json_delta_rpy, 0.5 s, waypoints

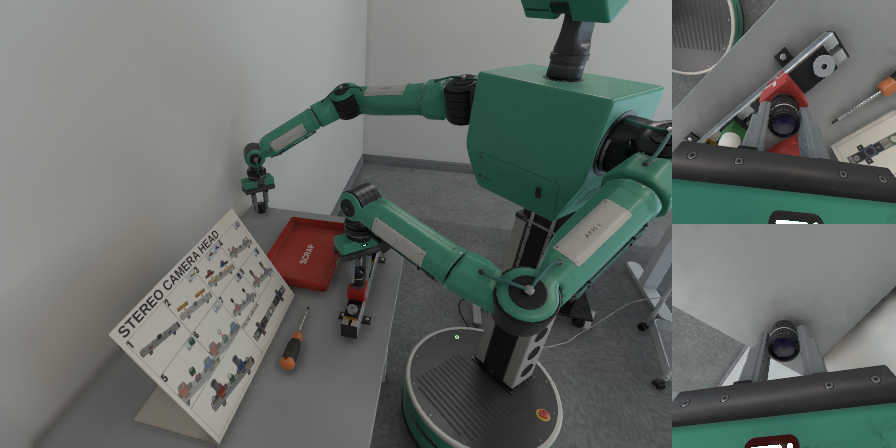R 557 -717 26, 0 0 -100, 100 -1 0, 30. L 533 -94 128, 0 0 -100, 100 -10 0, 30. Base. Camera 950 506 744, -43 -73 -54, -86 51 -1

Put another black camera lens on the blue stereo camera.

{"right": {"position": {"x": -12.9, "y": 34.5, "z": 58.5}, "rotation": {"roll": 0.0, "pitch": -0.1, "yaw": 10.6}, "grip": 0.00}, "left": {"position": {"x": 0.7, "y": 0.0, "z": -1.9}, "rotation": {"roll": 0.0, "pitch": 0.1, "yaw": -52.1}, "grip": 0.18}}
